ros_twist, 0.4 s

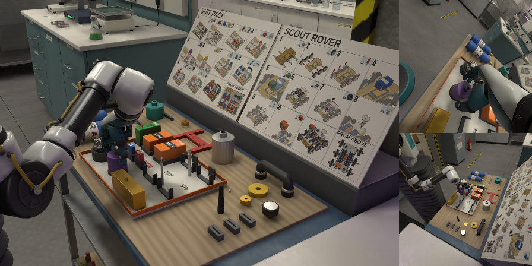R 422 -188 47, -1 -1 -100, 50 87 -1, 60, tips 15 9 125, 24 84 126, 6 84 125, -10 41 63, -22 40 57. Base. Camera -321 -795 535, 81 41 -42, 45 -89 0

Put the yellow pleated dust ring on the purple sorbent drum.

twist: {linear: {x: 0.000, y: 0.000, z: 0.055}, angular: {x: 0.00, y: 0.00, z: 0.00}}
gripper: {position: 0.059}
thumb: {thumb_x: 0.000, thumb_y: 0.000, thumb_z: 0.000}
index: {index_x: 0.000, index_y: 0.000, index_z: 0.000}
middle: {middle_x: 0.000, middle_y: 0.000, middle_z: 0.000}
ring: {ring_x: 0.000, ring_y: -0.001, ring_z: 0.004}
little: {little_x: 0.002, little_y: -0.001, little_z: 0.003}
cmd_vel: {linear: {x: 0.000, y: 0.000}, angular: {z: 0.000}}
